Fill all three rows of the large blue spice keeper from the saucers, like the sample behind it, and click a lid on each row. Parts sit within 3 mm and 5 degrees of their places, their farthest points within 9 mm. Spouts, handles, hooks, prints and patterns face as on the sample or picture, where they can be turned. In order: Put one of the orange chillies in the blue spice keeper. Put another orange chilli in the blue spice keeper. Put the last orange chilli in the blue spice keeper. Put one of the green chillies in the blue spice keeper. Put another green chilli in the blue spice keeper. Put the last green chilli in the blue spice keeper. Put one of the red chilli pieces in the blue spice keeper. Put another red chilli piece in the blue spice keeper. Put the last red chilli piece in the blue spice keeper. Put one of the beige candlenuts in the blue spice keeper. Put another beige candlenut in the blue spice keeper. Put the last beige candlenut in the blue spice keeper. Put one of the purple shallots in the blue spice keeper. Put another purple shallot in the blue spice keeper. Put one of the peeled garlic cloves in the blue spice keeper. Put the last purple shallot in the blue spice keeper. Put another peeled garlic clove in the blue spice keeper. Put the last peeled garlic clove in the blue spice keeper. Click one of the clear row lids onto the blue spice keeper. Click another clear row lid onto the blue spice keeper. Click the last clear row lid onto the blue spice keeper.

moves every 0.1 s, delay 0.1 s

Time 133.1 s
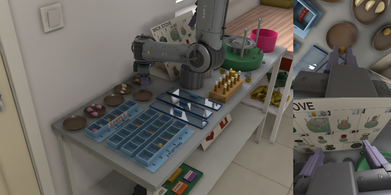C532 R564618629466587535554488584094e659548640 L499664535500599514497486599019e554590459

L500500430495474499500e535488471
L501500431495474499500e534488480
L501500432496474498500e534489489
L501501433496475498500e532491499
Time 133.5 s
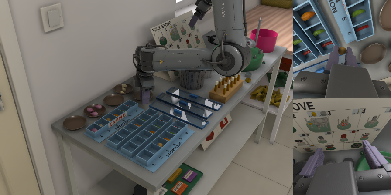C532 R564618629466587535554488583094e659549640 L499664504497600507458492590019e569585450

L501501439496477498500e527494508
L501501446497480498500e520497513
L501502456498483498500e511499512
L500504465498487498500e505500507
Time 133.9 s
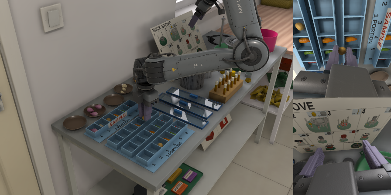C532 R564618629466587535554488583094e659549640 L500664478499600502430497572019e579583455

L500506475498491499500e501500501
L500508484499494499500
L500507491499496500500
L499504497
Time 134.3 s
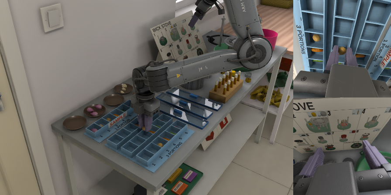C532 R564618629466587535554488583094e659549640 L500667468500600500421500562019e579583455

L500502499
hold
hold
hold
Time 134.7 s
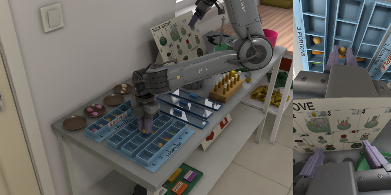C532 R564618629466587535554488583094e659549640 L500668468500600500421500561019e579583454

L500502500
L500504500
L500509500
L500513500500500499500
L500515500
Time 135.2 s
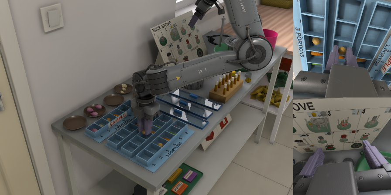C532 R564618629466587535554488583094e659549640 L500670468500600500421500561019e578583452

L500514500
L500510500
L500506500500500501503
hold
